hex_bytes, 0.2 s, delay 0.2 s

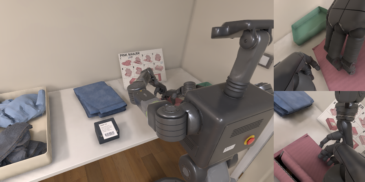R 240 696 868, -6 100 7, -59 -9 80, 68, tips 16 9 125, 21 91 125, 4 92 125, -12 85 121, -28 87 109. L 207 724 976, 5 99 -13, -93 0 -36, 40, tips 18 -9 124, 15 -85 126, 6 -44 74, -10 -40 66, -21 -39 60. Base. Camera 791, 3 57 82, 100 -5 0

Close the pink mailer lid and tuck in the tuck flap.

7FE7FD84B92B7FF7F662D8017C180B7FD82980880981180880080080080080080080080080080080080095E800800800800800800800800800800800800800800800800800800
